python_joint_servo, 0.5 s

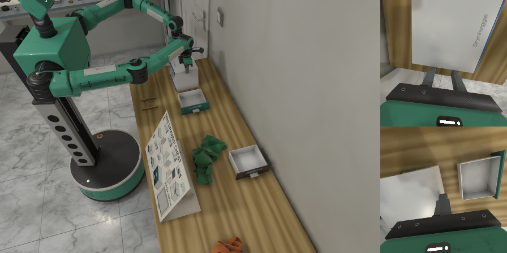R joints 85 -14 -94 40 -90 84 -140, 684 162 157, -1 1 -100, 25 -97 -2, 0. L joints 92 54 -102 91 91 -78 -37, 630 353 157, 1 -2 -100, -96 -27 0, 40. Torso joints 676. Base. Camera 718 -1082 1148, -2 63 -78, 100 -2 -4
right.servo_j([1.488, -0.247, -1.636, 0.705, -1.578, 1.467, -2.437])
right.gripper.move(0.000)
left.servo_j([1.598, 0.935, -1.783, 1.591, 1.594, -1.360, -0.648])
left.gripper.move(0.040)
torso.move(0.676)
base.move(0.000, 0.000, 0.000)

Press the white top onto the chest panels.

right.servo_j([1.471, -0.259, -1.630, 0.692, -1.569, 1.444, -2.449])
left.servo_j([1.580, 0.933, -1.770, 1.586, 1.610, -1.327, -0.673])
left.gripper.move(0.066)
